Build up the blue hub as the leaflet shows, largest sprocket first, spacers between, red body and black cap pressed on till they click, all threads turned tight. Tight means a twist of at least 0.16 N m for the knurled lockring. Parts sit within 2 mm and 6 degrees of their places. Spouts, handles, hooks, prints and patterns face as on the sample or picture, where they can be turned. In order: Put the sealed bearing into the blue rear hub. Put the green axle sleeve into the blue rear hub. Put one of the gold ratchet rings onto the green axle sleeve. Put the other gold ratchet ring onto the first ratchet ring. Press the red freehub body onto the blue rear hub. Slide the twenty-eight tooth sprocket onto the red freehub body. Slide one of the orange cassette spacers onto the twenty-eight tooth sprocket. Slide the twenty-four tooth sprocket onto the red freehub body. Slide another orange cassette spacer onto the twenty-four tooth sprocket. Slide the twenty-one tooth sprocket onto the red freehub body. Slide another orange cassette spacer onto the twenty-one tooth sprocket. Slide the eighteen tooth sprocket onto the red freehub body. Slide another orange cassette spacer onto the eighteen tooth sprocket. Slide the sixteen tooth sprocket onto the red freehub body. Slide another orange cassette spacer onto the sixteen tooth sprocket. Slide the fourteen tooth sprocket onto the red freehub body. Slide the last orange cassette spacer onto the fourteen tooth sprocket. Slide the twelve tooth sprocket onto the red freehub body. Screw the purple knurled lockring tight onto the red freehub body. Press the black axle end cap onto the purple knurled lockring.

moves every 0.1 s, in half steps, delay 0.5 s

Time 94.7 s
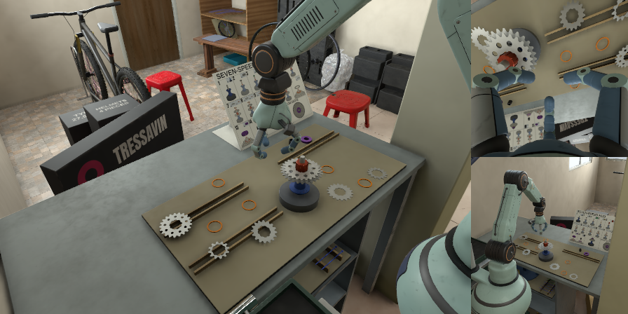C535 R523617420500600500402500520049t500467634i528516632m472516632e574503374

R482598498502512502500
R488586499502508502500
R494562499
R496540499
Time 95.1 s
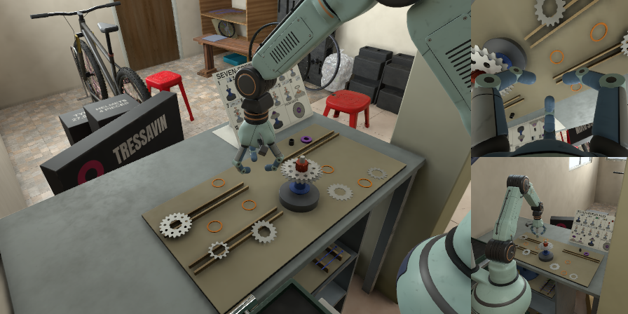C535 R513629419500600500408501540046t500468633i526515633m474515632e563512378

R498518500
hold
hold
R502506500
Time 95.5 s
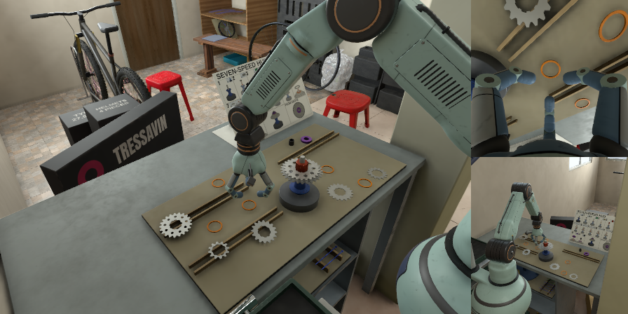C535 R508653418501600500413501549047t500468633i527516633m473516633e553525384

R500514500
R500518500
R500518500
R500518500
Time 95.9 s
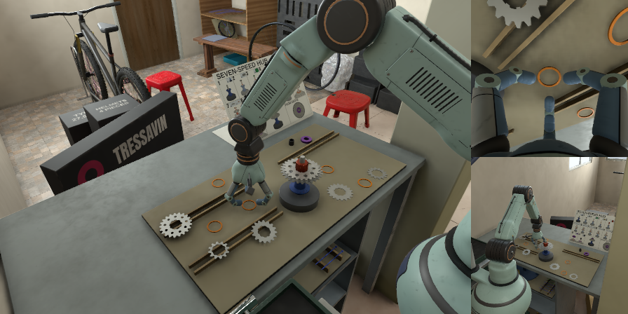C535 R507658418500600500413500549047t500468633i527516633m473516633e551528385

R500514500
hold
R500502498
Rt500504500i496498500m504498500
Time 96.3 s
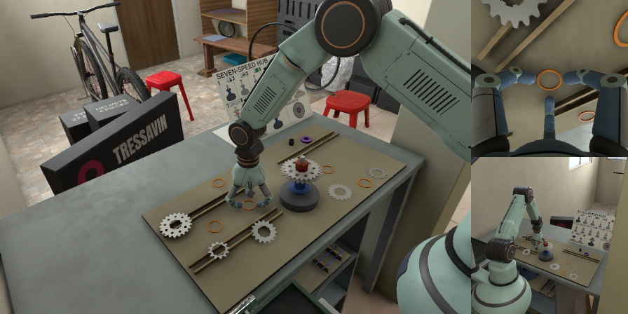C535 R508661418500600500413500549047t500468633i527516633m473516633e551530386

hold
Ri496498500m504498500
Rt500506500i496497500m504497500
Ri496497500m504497500
Rt500500499i499499500m501499500
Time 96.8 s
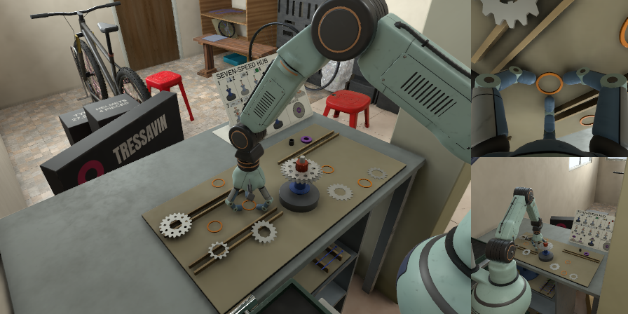C535 R508664418500600500413500549047t500468633i527516633m473516633e550532387

Rt500503498i495497497m505497497
hold
Rm505498497
hold
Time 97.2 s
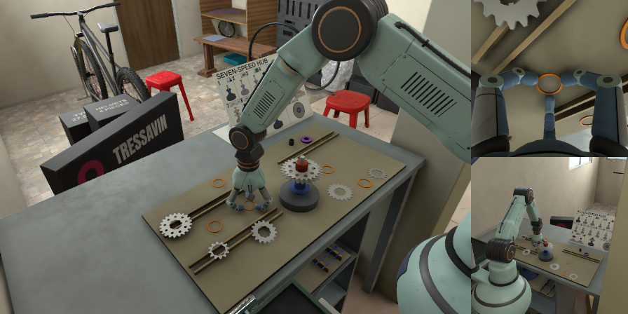C535 R508664418500600500413500549038t500473633i523513633m477513633e550532387

Rt500504498i494497497m506497497
Rt500505498i493497497
Ri492496496m507496496
hold
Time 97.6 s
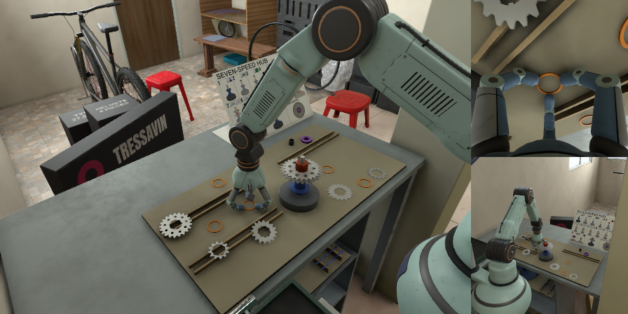C535 R508663418500600500413500549037t500473633i523513633m478513633e550531387

R500494500t500506497i490495495m509495495
R502484500
R504464501t500508496i489495494m510494494
R506444501
R520424502
R534410505
R540402507
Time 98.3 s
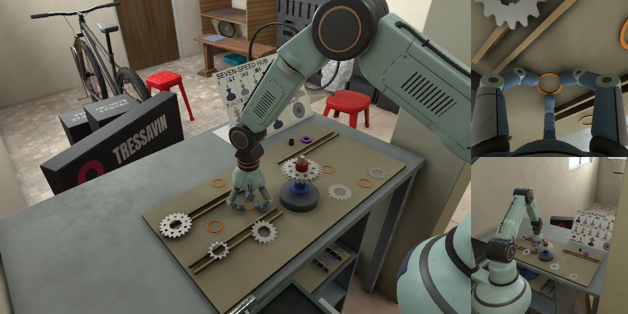C535 R508663418500600500413500549037t500473633i523513633m478513632e550531387

R542402505
R546402506
R552408507
R565420510
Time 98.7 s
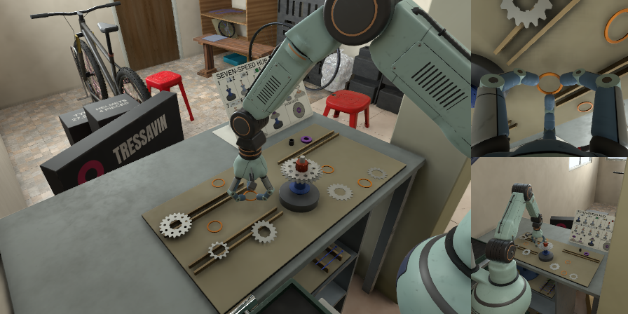C535 R510652418500600500413500549037t500473633i523513633m478513632e555523384

R579440511
R589468513i488494493m511494494
R587498513
R565528510
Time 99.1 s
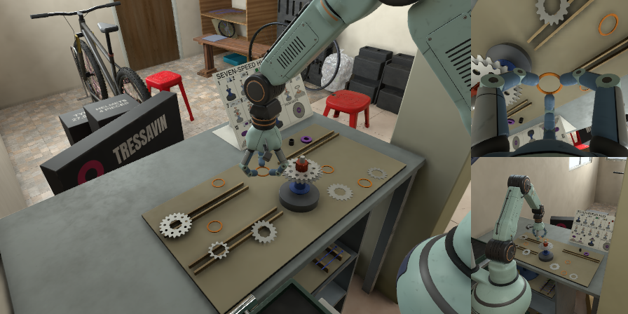C535 R519630419499600500413499549037t500473633i523513633m478513632e568508378

R538546506
R516546501
R504534501
R500518500
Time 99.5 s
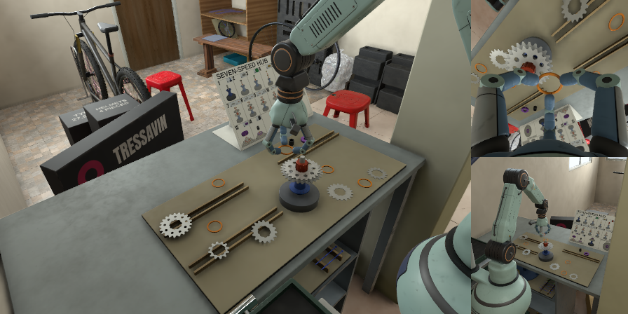C535 R536617422499600500413499549037t500473633i523513633m478513632e581499372

hold
hold
hold
R500502500
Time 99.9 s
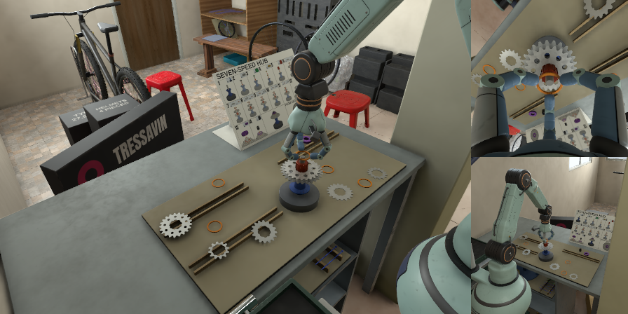C535 R545624423500600500413500549036t500473633i523513633m478513632e583500375

R500506500
R498510500
R498510500
R500510502
R502510500
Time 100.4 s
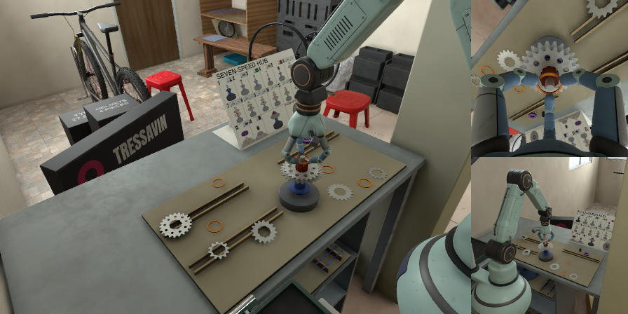C535 R545627423500600500413500549036t500473633i523513633m478513632e582500377

R500510500
R500510500
R500510500
R500510500
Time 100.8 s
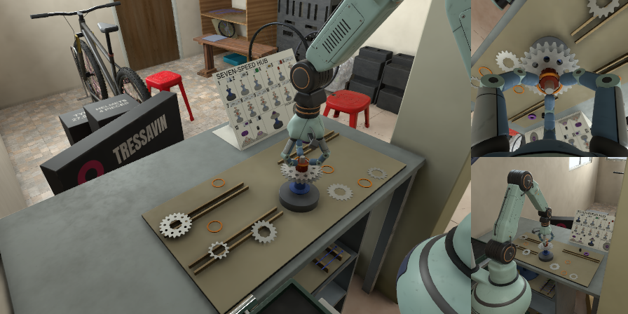C535 R545629423500600500413500549036t500473633i523513633m478513632e581501377

R500510500
R500510500
R500510500
R500510500i487495493
